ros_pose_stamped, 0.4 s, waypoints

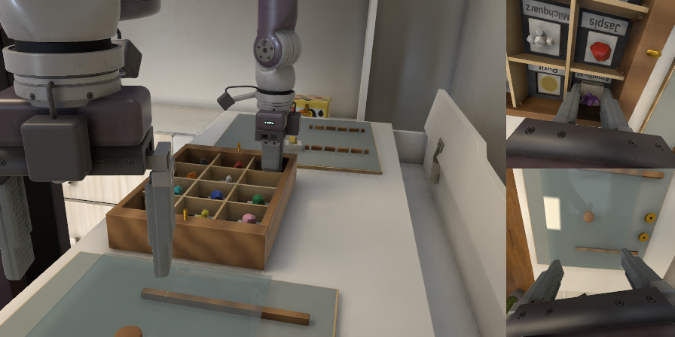R 341 -480 172, 0 0 -100, 96 27 0, 94. L 388 43 39, 0 0 -100, 0 100 0, 35. Base. Camera 519 -747 361, -19 91 -37, 98 22 2
right_pose: {position: {x: 0.3413, y: -0.4803, z: 0.1716}, orientation: {x: 0.604, y: 0.797, z: 0.001, w: 0.001}}
right_gripper: {position: 0.0940}
left_pose: {position: {x: 0.3879, y: 0.0433, z: 0.0395}, orientation: {x: -0.002, y: -1.000, z: -0.001, w: 0.000}}
left_gripper: {position: 0.0347}
base: {forward: 0.0000, left: 0.0000, turn_left: 0.000}

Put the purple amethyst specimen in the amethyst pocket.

right_pose: {position: {x: 0.3414, y: -0.4802, z: 0.1715}, orientation: {x: 0.604, y: 0.797, z: 0.001, w: 0.002}}
left_pose: {position: {x: 0.3882, y: 0.0434, z: 0.0387}, orientation: {x: -0.002, y: -1.000, z: 0.002, w: -0.001}}
left_gripper: {position: 0.0497}
base: {forward: 0.0001, left: 0.0000, turn_left: 0.000}
